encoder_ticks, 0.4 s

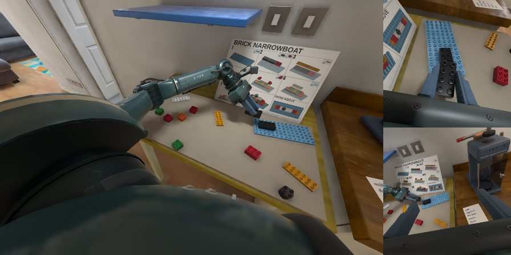R joints 48 75 17 138 -86 86 39, 346 -274 388, 87 33 -38, 34 -94 -5, 110. L joints 65 40 -58 74 -68 69 -61, 576 131 85, 11 -79 -60, -99 -13 0, 30. Torso joints 355. Base. Head 41 47. Camera 89 53 423, 51 45 -73, 66 -75 0
2599,2906,2245,3623,1066,3028,2489,110,2786,2502,1386,2891,1273,2831,1359,30,355,0,0,2048,2516,2581

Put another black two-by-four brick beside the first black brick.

2599,2906,2246,3623,1066,3028,2489,110,2830,2406,1293,2919,1136,2646,1606,0,355,0,0,2048,2515,2581
